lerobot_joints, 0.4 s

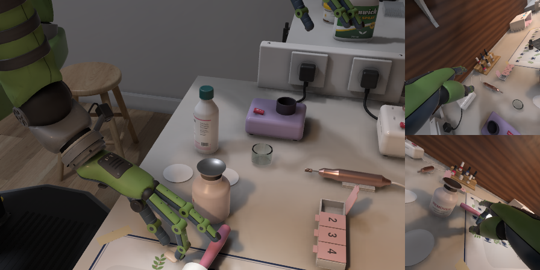R joints -5 38 -18 134 16 -44 -14, 571 -304 13, 19 -5 -98, 95 -26 20, 47, tips 21 73 139, 27 162 112, 6 108 144. L joints 4 37 27 92 -55 26 23, 731 65 238, 8 -4 -100, -88 47 -9, 61, tips 25 -87 131, 27 -158 117, 5 -169 124. Torso joints 414. Camera 783 -752 513, -22 81 -54, 97 26 0
{"right_j1.pos": -5.4, "right_j2.pos": 37.9, "right_j3.pos": -17.8, "right_j4.pos": 134.2, "right_j5.pos": 15.6, "right_j6.pos": -44.1, "right_j7.pos": -13.8, "right_grip.pos": 40, "right_thumb_x.pos": 21.5, "right_thumb_y.pos": 73.0, "right_thumb_z.pos": 138.7, "right_index_x.pos": 26.9, "right_index_y.pos": 162.0, "right_index_z.pos": 112.4, "right_middle_x.pos": 6.1, "right_middle_y.pos": 107.6, "right_middle_z.pos": 143.6, "left_j1.pos": 4.2, "left_j2.pos": 37.4, "left_j3.pos": 27.0, "left_j4.pos": 91.8, "left_j5.pos": -55.2, "left_j6.pos": 26.1, "left_j7.pos": 22.8, "left_grip.pos": 52, "left_thumb_x.pos": 24.6, "left_thumb_y.pos": -87.1, "left_thumb_z.pos": 130.7, "left_index_x.pos": 26.9, "left_index_y.pos": -158.2, "left_index_z.pos": 117.0, "left_middle_x.pos": 4.6, "left_middle_y.pos": -168.9, "left_middle_z.pos": 123.9, "t1.pos": 414.3}

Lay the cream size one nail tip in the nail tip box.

{"right_j1.pos": -4.4, "right_j2.pos": 39.6, "right_j3.pos": -17.4, "right_j4.pos": 133.8, "right_j5.pos": 14.6, "right_j6.pos": -45.4, "right_j7.pos": -12.8, "right_grip.pos": 40, "right_thumb_x.pos": 21.4, "right_thumb_y.pos": 72.0, "right_thumb_z.pos": 138.8, "right_index_x.pos": 26.7, "right_index_y.pos": 162.2, "right_index_z.pos": 112.0, "right_middle_x.pos": 6.2, "right_middle_y.pos": 107.7, "right_middle_z.pos": 143.5, "left_j1.pos": 4.2, "left_j2.pos": 37.4, "left_j3.pos": 27.0, "left_j4.pos": 91.8, "left_j5.pos": -55.2, "left_j6.pos": 26.1, "left_j7.pos": 22.8, "left_grip.pos": 52, "left_thumb_x.pos": 24.7, "left_thumb_y.pos": -87.6, "left_thumb_z.pos": 131.4, "left_index_x.pos": 27.1, "left_index_y.pos": -158.3, "left_index_z.pos": 116.8, "left_middle_x.pos": 4.6, "left_middle_y.pos": -168.7, "left_middle_z.pos": 124.5, "t1.pos": 414.4}
